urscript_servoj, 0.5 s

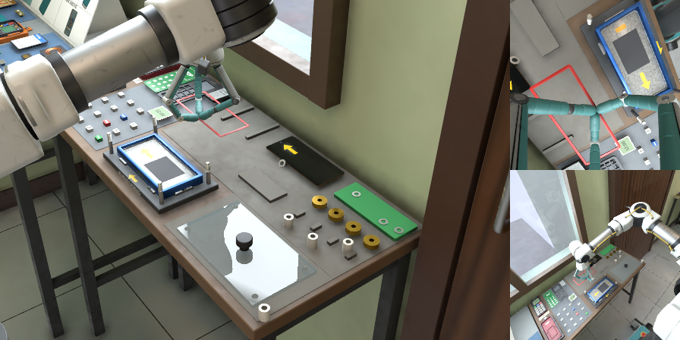R joints 114 7 -110 97 110 -72 -43, 537 109 50, -7 0 -100, -59 81 4, 1, tips 0 -5 168, 8 5 168, -6 3 168. Torso joints 264. Base. Camera 42 -926 782, 42 69 -59, 86 -51 1
servoj([1.9869, 0.1165, -1.9185, 1.6958, 1.9158, -1.2479, -0.7437])
rq_move(253)
set_thumb([0.000, -0.005, 0.168])
set_index([0.008, 0.005, 0.168])
set_middle([-0.006, 0.003, 0.168])
set_torso([0.264])
set_base([0.000, 0.000, 0.0000])

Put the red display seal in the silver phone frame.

servoj([2.0419, 0.2268, -1.9095, 2.0552, 1.9665, -1.1823, -0.5421])
rq_move(255)
set_thumb([0.000, -0.003, 0.167])
set_index([0.005, 0.003, 0.167])
set_middle([-0.004, 0.002, 0.166])
set_torso([0.266])
set_base([0.000, 0.000, -0.0001])
